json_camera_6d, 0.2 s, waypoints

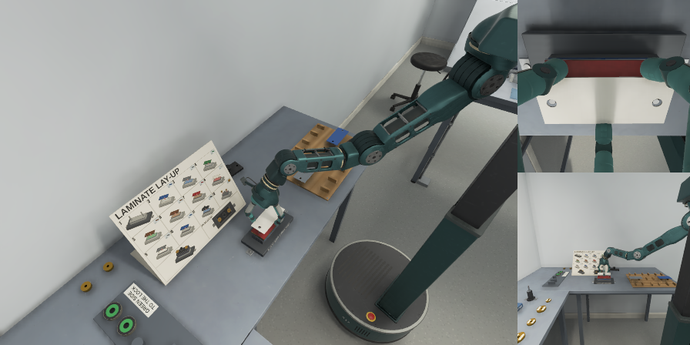R 23 151 1036, 1 69 72, 92 -29 27, 77, tips 0 -45 153, 40 23 153, -43 25 153. Base. Camera 934, -1 -69 -72
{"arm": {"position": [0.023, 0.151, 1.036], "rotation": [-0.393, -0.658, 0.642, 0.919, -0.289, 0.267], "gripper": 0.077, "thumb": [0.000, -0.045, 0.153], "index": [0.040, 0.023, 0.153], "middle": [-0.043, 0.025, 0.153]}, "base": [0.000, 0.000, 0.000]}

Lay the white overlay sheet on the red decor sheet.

{"arm": {"position": [0.023, 0.160, 1.045], "rotation": [-0.393, -0.658, 0.642, 0.919, -0.289, 0.267], "gripper": 0.062, "thumb": [0.000, -0.044, 0.152], "index": [0.037, 0.022, 0.153], "middle": [-0.039, 0.022, 0.152]}, "base": [0.000, 0.000, 0.000]}
